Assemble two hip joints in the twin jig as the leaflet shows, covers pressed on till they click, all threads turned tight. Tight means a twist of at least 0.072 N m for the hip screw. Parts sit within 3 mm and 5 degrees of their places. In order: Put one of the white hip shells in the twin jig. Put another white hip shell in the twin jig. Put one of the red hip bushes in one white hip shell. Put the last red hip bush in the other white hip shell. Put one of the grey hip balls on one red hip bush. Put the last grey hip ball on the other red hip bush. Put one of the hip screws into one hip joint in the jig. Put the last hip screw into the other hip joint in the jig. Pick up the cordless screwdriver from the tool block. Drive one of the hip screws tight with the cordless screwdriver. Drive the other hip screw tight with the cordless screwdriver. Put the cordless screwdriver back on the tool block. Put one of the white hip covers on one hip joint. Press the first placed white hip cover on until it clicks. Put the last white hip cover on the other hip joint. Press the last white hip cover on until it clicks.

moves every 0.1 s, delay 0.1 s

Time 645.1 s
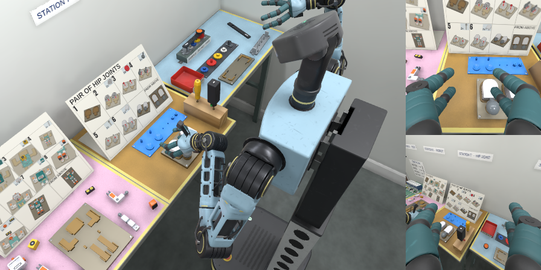C552 R555657514405529508506493600112t519434631i519566631m481566631r481434631e628714507 L473744439432557546555499583062t519539631i519461631m481461631r481539631e510740343

hold
hold
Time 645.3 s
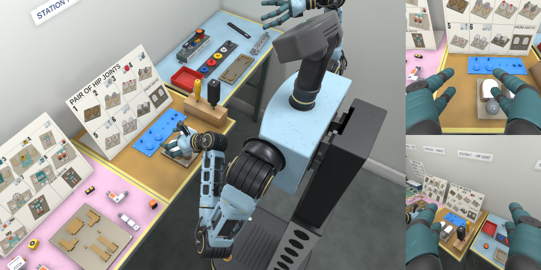C552 R555657514405529508506493600112t519434631i519566631m481566631r481434631e628714507 L473744440432557546555499583062t519539631i519461631m481461631r481539631e510740343

done
